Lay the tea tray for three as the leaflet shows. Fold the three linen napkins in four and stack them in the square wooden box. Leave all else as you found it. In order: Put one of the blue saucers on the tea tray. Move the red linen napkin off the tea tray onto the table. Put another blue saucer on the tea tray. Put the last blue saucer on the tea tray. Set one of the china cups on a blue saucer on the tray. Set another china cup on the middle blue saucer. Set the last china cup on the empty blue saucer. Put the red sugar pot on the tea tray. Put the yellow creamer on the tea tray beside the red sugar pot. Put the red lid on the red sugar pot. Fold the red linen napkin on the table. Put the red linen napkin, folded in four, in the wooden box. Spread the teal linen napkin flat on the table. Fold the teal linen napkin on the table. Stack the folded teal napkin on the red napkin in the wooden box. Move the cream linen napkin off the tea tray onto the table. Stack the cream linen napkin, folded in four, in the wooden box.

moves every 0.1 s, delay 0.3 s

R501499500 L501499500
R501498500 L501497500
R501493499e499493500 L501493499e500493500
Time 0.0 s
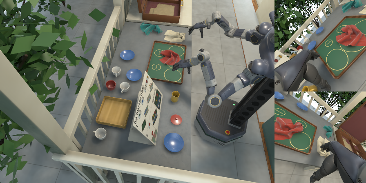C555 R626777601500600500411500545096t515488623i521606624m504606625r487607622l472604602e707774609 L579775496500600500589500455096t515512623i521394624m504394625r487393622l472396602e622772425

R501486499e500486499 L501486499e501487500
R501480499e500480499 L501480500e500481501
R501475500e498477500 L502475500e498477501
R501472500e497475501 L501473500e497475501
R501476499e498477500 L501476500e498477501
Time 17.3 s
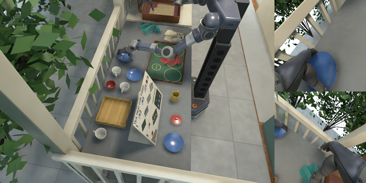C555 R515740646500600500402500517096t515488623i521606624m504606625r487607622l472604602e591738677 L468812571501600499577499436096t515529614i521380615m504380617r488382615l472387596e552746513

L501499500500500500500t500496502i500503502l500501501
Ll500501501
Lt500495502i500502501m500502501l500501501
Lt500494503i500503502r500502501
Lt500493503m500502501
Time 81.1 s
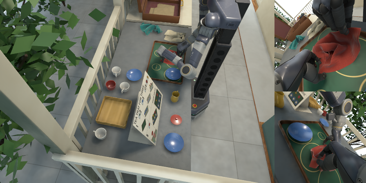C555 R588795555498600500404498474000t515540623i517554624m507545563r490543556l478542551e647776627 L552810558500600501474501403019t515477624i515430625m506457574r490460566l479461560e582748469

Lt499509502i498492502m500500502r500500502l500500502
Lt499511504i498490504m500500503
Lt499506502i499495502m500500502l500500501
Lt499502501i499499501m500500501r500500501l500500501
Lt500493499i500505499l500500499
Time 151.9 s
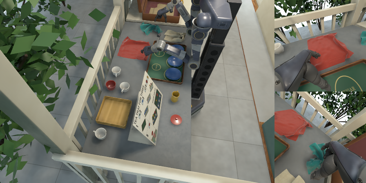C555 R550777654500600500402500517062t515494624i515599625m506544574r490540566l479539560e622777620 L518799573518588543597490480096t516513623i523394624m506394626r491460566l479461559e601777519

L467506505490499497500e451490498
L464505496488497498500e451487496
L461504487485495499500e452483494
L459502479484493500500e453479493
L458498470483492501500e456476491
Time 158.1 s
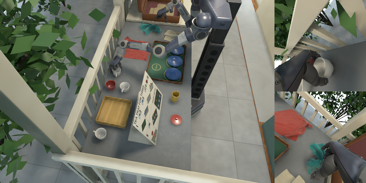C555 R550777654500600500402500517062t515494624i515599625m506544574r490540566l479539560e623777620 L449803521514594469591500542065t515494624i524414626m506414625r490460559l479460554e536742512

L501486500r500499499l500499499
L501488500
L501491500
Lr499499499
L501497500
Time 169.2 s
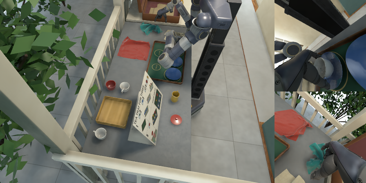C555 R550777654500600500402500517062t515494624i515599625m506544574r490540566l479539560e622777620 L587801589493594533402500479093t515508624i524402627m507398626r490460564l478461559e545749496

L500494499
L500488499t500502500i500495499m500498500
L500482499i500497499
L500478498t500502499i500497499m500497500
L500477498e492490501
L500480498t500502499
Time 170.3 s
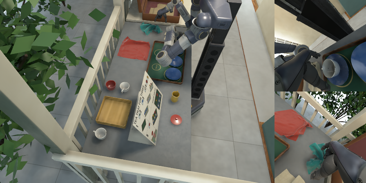C555 R550777654500600500402500517062t515494624i515599625m506544574r490540566l479539560e622777620 L586787588493594534402500479096t515512623i524395624m507394626r490460566l478461560e541744496

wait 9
L499499498500498500500
L497499496500495500500
L494498494500492500500
L491497492501488501500
L488496490501485501500
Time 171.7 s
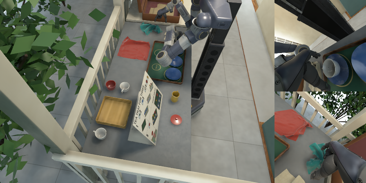C555 R550777654500600500402500517062t515494624i515599625m506544574r490540566l479539560e622777620 L585787588492594533403500475096t515512623i524395624m507394626r490460566l478461560e542744494

L486496488501483500500
L485496488501482501500
L486496488500482501500
L486496489500482500500
L485496489500482501500
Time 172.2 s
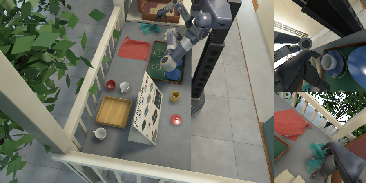C555 R550777654500600500402500517062t515494624i515599625m506544574r490540566l479539560e622777620 L577785582481593531414500449096t515512623i524395624m507394626r490460566l478461560e550744481

L485496488501482501500
L485496488501481501500
L484497487500481501500
L483498485500482501500
L481499484500482501500
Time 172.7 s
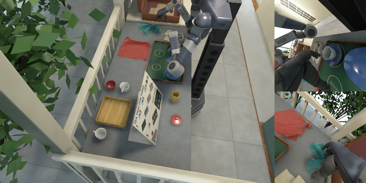C555 R550777654500600500402500517062t515494624i515599625m506544574r490540566l479539560e622777620 L568783576471593523437500422096t515512623i524395624m507394626r490460566l478461560e562743469

L480499483500482501500
L481499483500482501500
L481500482500482501500
L480500482500482501500
L480500482500482501500
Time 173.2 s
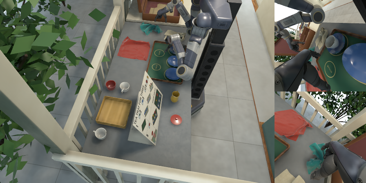C555 R550777654500600500402500517062t515494624i515599625m506544574r490540566l479539560e622777620 L557782566463592512468500405096t515512623i524395624m507394626r490460566l478461560e576743461

L480500483500482501500
L480500483500482501500
L479499483499482501500e520513505
L481499483499483501500
L489500490500489501500
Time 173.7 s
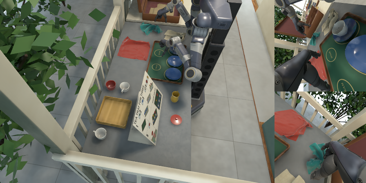C555 R550777654500600500402500517062t515494624i515599625m506544574r490540566l479539560e622777620 L544782555460592498506500400096t515512623i524395624m507394626r490460566l478461560e590745459

L497500497
L500499500
hold
hold
hold
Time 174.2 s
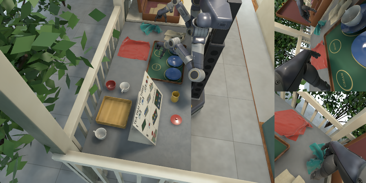C555 R550777654500600500402500517062t515494624i515599625m506544574r490540566l479539560e622777620 L539782552460591492519500402096t515512623i524395624m507394626r490460566l478461560e595749461

hold
hold
L502500501
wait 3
L490499491500492500500
L479500483500485500500
L474500480499482501500
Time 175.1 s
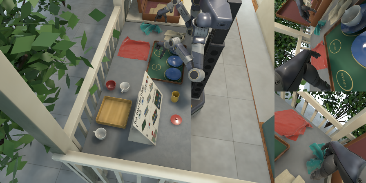C555 R550777654500600500402500517062t515494624i515599625m506544574r490540566l479539560e622777620 L539782552460591492519500402096t515512623i524395624m507394626r490460566l478461560e595749461

L473499479499482501500
L472499478499482501500
L471499478499481501500
L471500479499481501500e496517518
L471500479499482502500e494516519
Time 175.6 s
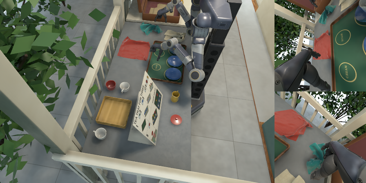C555 R550777654500600500402500517062t515494624i515599625m506544574r490540566l479539560e622777620 L525782541464591479549499413096t515512623i524395624m507394626r490460566l478461560e596755466

L471499479499482502500
L471499478499482501500
L471500478498482501500
L471500478498482501500
L471500476499482502500
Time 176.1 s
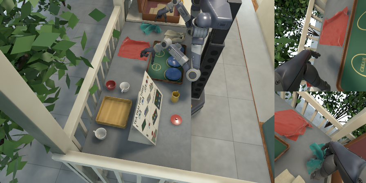C555 R550777654500600500402500517062t515494624i515599625m506544574r490540566l479539560e622777620 L508782528473590467576499435096t515512623i524395624m507394626r490460566l478461560e592762476

L471500474499482502500
L472501472499482501500
L472501471499482501500
L471502469499482501500e476490498
L472502468499482501500e475488497
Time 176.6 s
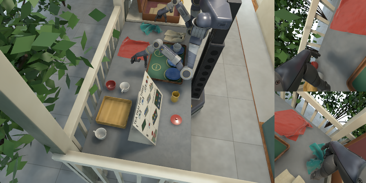C555 R550777654500600500402500517062t515494624i515599625m506544574r490540566l479539560e622777620 L494783516483589458593500462096t515512623i524395624m507394626r490460566l478461560e580763480

L473502468499483501500
L474503469499483501500
L477504469499485500500
L481505470499487500500
L486506473499490501500
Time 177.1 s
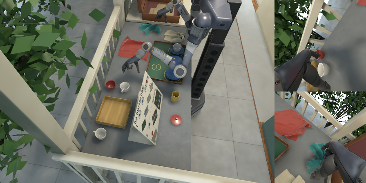C555 R550777654500600500402500517062t515494624i515599625m506544574r490540566l479539560e622777620 L476785497500589454600500500096t515512623i524395624m507394626r490460566l478461560e567758480

L490506478500494501500
L494504485500496501500
L497503491e497496497
L500501495
L501499498500499500500
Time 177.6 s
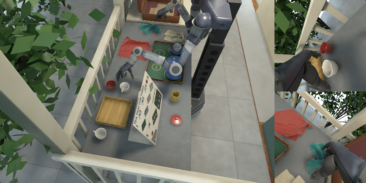C555 R550777654500600500402500517062t515494624i515599625m506544574r490540566l479539560e622777620 L469788484508588454599499516096t515512623i524395624m507394626r490460566l478461560e562755481

L501499501
hold
hold
hold
hold
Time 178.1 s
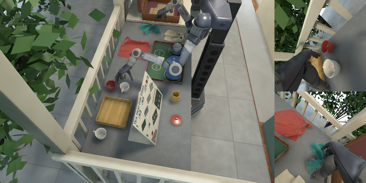C555 R550777654500600500402500517062t515494624i515599625m506544574r490540566l479539560e622777620 L468788482509588454598500518096t515512623i524395624m507394626r490460566l478461560e561754480

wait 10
L501503499
L501507497t500498501i500502501m500502500
L501513494
L500517493
L500518495
L501518497
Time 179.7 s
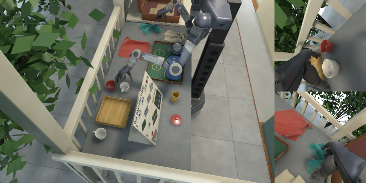C555 R550777654500600500402500517062t515494624i515599625m506544574r490540566l479539560e622777620 L468792481509588454598500518096t515511623i524396625m507395626r490460566l478461560e562755480

L501516498
L501514499
L501510500
L501506500
hold
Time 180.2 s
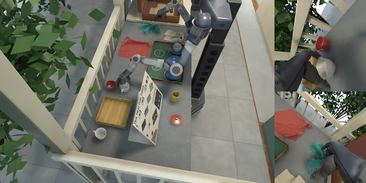C555 R550777654500600500402500517062t515494624i515599625m506544574r490540566l479539560e622777620 L468802479509588454598500518096t515510624i524396625m507396626r490460566l478461560e564757482

L501500500
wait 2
Lt500489501i500509501m500507500
Lt500486501i500512501m500511500
Lt500487500i500511500m500511500
Lt500491499i500508499m500511499
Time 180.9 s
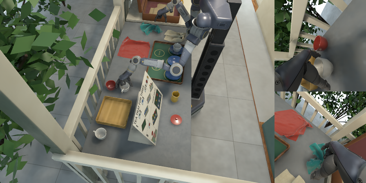C555 R550777654500600500402500517062t515494624i515599625m506544574r490540566l479539560e622777620 L468803479509588454598500518094t515508624i524399626m507397626r490460566l478461560e564757482

Lt500496500i500509500m500511500
Lt500496500i500498500m499500500
Lt500489500i500499500m500499500r500500499l501500499
Lt501481499i500502500m500502499r500500497l501500497
Lt501482499i500508500m500508499
